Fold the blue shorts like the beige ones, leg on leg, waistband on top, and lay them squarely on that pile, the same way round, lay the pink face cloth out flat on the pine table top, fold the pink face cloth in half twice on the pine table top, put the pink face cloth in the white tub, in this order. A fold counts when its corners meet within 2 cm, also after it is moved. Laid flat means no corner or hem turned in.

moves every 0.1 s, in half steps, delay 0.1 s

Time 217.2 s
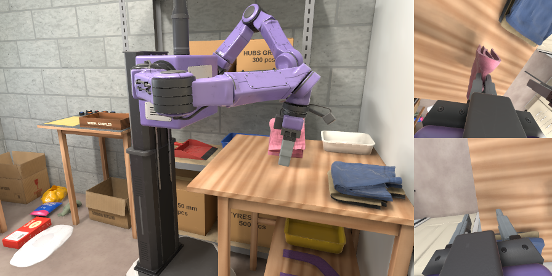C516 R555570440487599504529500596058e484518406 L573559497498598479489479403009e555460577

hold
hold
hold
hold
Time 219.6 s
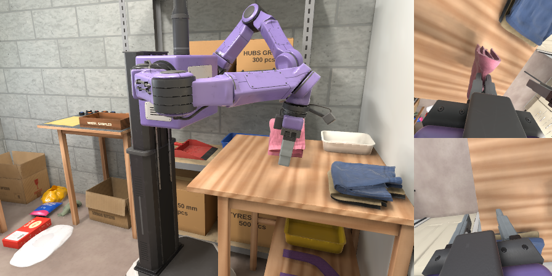C516 R555570440487599504529500596058e484518406 L573559497498598479490479403009e555460577

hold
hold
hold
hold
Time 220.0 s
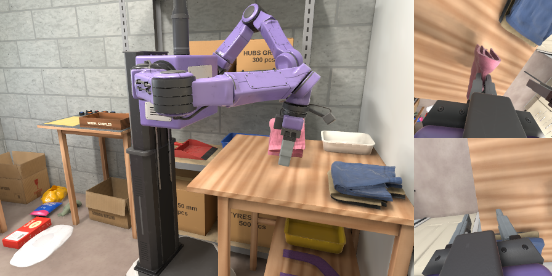C516 R555570440487599504529500596058e484518406 L573559497498598479490479403009e555460577

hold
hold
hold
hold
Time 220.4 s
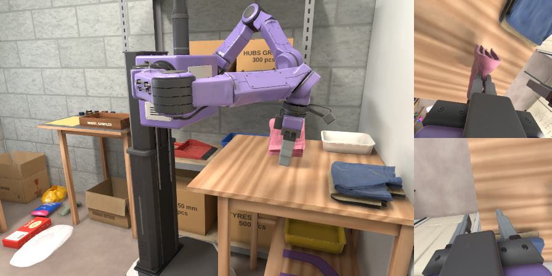C516 R555570440487599504529500596058e484518406 L573559497498598479490479403009e555460577

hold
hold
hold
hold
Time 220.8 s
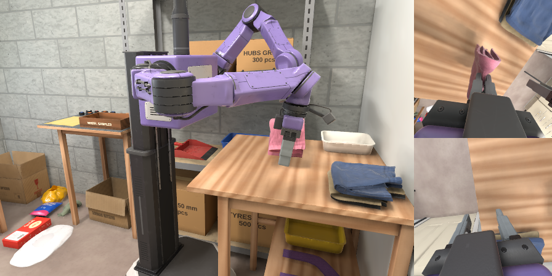C516 R555570440487599504529500596058e484518406 L573559497498598479490479403009e555460577

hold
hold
L504500502500496500500
L508498504500494500500
L515496507500490500500
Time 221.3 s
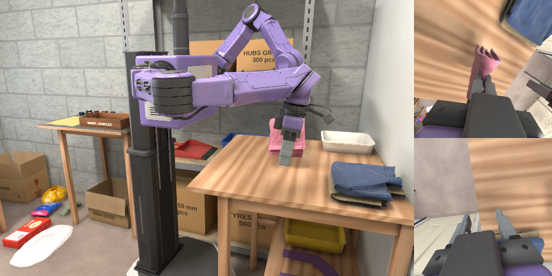C516 R555570440487599504529500596058e484518406 L573559497498598479490479403009e555460577

L520494511499486498500
L528492515499482498500
L535490519496478498500
L543488523496474498500
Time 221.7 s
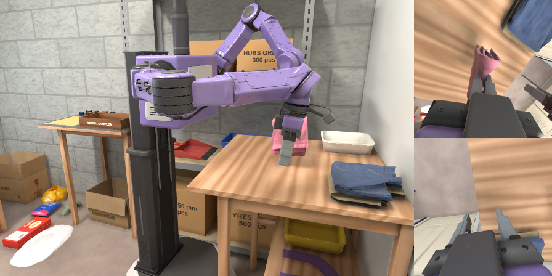C516 R555570440487599504529500596058e484518406 L576558498500598478497478402009e554460578

L550488529495470496500
L554488531495468496500
L557486533495466496500e489490520
L560488533495466496500e490490517
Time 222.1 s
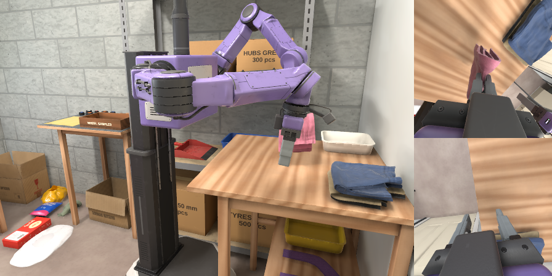C516 R555570440487599504529500596058e484518406 L583556503505597476511475404009e553459582

L561488535495466496500e490492517
L563488534495466496500e493494517
L563488537493466497500e499500523
L565490537493464497500e504504527
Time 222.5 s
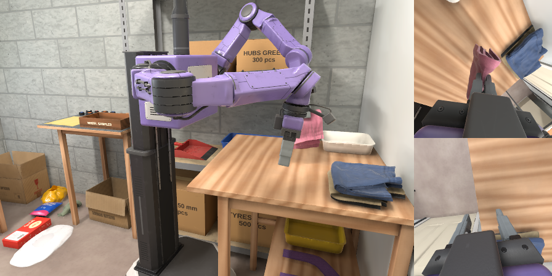C516 R555570440487599504529499596058e484518406 L593554508511596475527472408009e552458585

L567492539495464496500
L567494539495466496500
L568494540495466496500
L568494540494466495500
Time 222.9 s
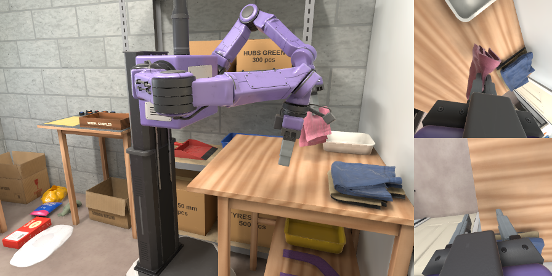C516 R555570440487599504529500596058e484518406 L603553514518595474542469415009e553458588

L569496542494464495500
L568498545494466495500
L569498546493466497500e503502505
L572498547493466497500
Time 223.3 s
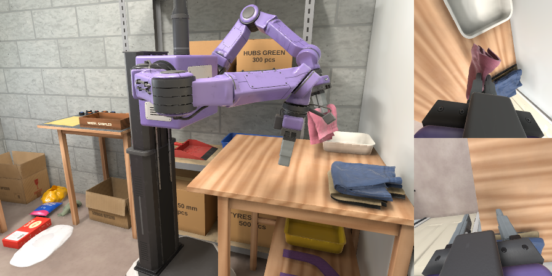C516 R555570440487599504529500596058e484518406 L614552521525594475556465425009e553459590

L575498550492466496500
L576498552494464495500
L574498553494466495500
L577498553494464495500
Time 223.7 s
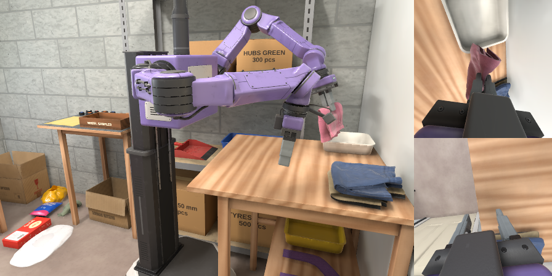C516 R555570440487599504529500596058e484518406 L625552528531592477568462437009e555460591

L577498553494466495500e513510498
L580498551494466495500e515512494
L582498550494466495500e517516493
L581498546494468495500e521520492
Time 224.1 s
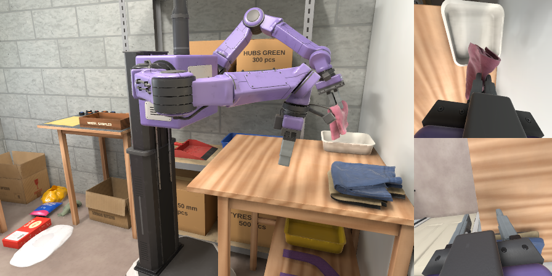C516 R555570440487599504529500596058e484518406 L637552537537591480577458451009e557462591

L580500544494470495500e524524493
L577504539494476495500e528526495
L572508532495482496500e531530495
L563510527497486495500e529530496
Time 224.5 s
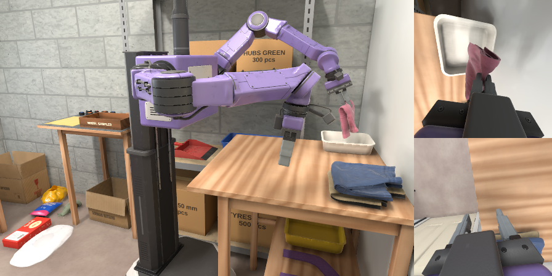C516 R555570440487599504529500596058e484518406 L649552543541589483582455464009e561465590

L553510519498490497500e525528494
L542508514498492497500e519522496
L529506509e514516495
L516504506e509510499
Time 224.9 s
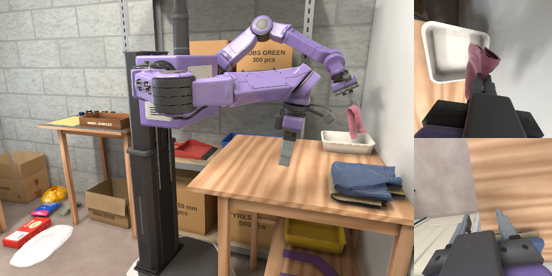C516 R555570440487599504529500596058e484518406 L657554546543589484583454469009e565470590

Le504504499
L504500502
hold
hold
hold
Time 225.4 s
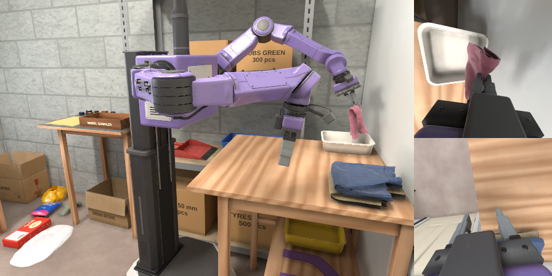C516 R555570440487599504529500596058e484518406 L659554547544588484583453469009e566471590

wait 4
L505510497500498503500
L511522492502498506500
L517536490502498510500
L522544489502500510500
L525550490504500512500
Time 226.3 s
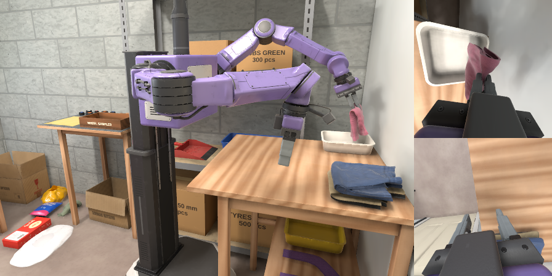C516 R555570440487599504529500596058e484518406 L661558546541590485585457469009e570476587

L526550492502500510500
L526544492502498510500
L523536491
L505528497
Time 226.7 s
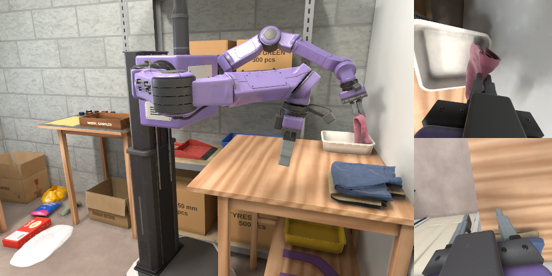C516 R555570440487599504529500596058e484518406 L664565545536592486587461468009e574482585

L482522505500500500500e496492501
L462522515
L451528520
L445540522
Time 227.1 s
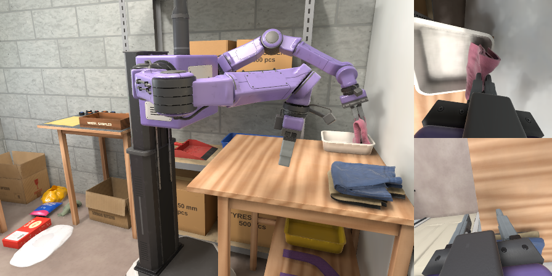C516 R555570440487599504529500596058e484518406 L664569545535593487587462468009e574483584

L445552522
L445562522501498504500
L446566521502498506500
L448566520
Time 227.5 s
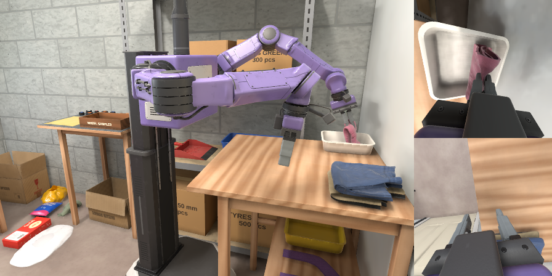C516 R555570440487599504529500596058e484518406 L655576548535593487587462468009e572480587

L451564517502500506500e501502494
L455560517
L460554513
L468544513
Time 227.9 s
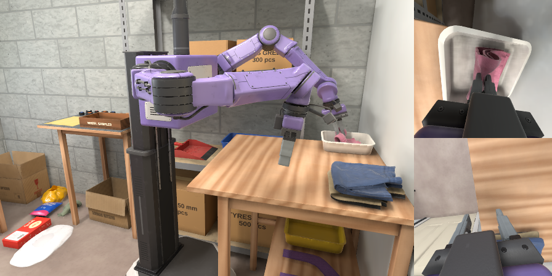C516 R555570440487599504529500596058e484518406 L648586551533594488588465468009e572480587

L473532510
L483520507
L491510504
hold
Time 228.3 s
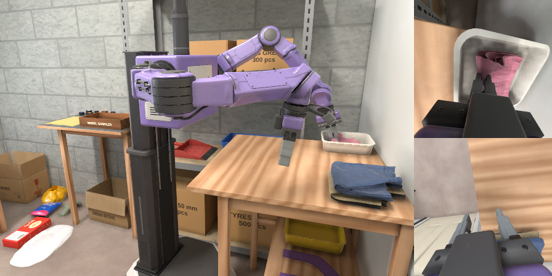C516 R555570440487599504529500596058e484518406 L643592553533594487588465468009e573481586

hold
hold
L500494500
L503488498
L508482497
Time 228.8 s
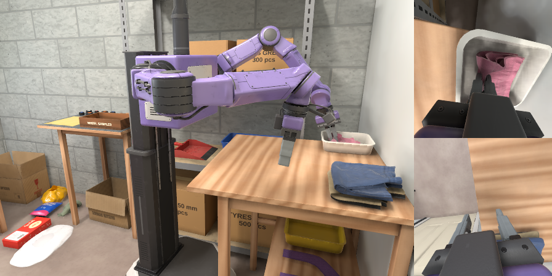C516 R555570440487599504529500596058e484518406 L643592553533594488588465468009e573480586

L514478495
L517480493
L519482492
L519486492
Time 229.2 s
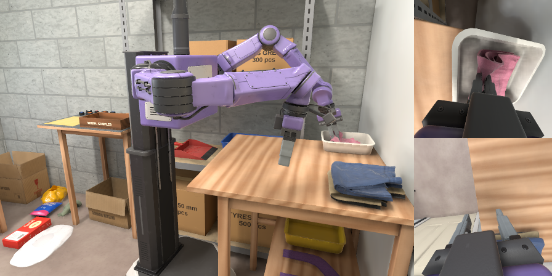C516 R555570440487599504529500596058e484518406 L644589552532594488588465468009e572480587

L517490493
L514492495
hold
hold
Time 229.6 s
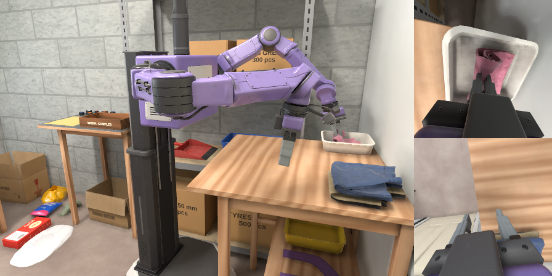C516 R555570440487599504529500596058e484518406 L647587551532594488588465468009e573481587

hold
hold
L504490499
L510478498
L518462495
